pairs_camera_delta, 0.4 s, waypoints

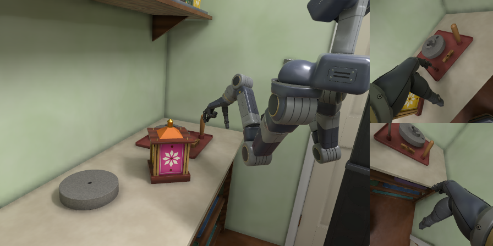R 457 18 1345, -6 95 31, -75 -25 61, 96, tips 15 -12 123, 21 106 124, 4 106 125, -13 107 122, -28 104 102. L 148 -1 1205, -7 95 31, 75 25 -61, 96, tips 15 12 123, 24 -105 124, 6 -106 125, -10 -40 66, -22 -39 60. Base. Camera 1354, 7 -95 -31

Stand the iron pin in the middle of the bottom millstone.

R: position x=+0 y=+0 z=+1 rotation rx=+0.0 ry=+0.0 rz=+0.1 | L: position x=-56 y=-7 z=+27 rotation rx=-0.4 ry=+7.8 rz=+2.4 grip=-23 thumb thumb_x=+0 thumb_y=-18 thumb_z=+2 index index_x=+0 index_y=+17 index_z=+1 middle middle_x=+0 middle_y=+15 middle_z=+0 ring ring_x=+0 ring_y=+0 ring_z=+0 little little_x=+1 little_y=+0 little_z=+1 | base forward=+0 left=+0 turn_left=+0.0
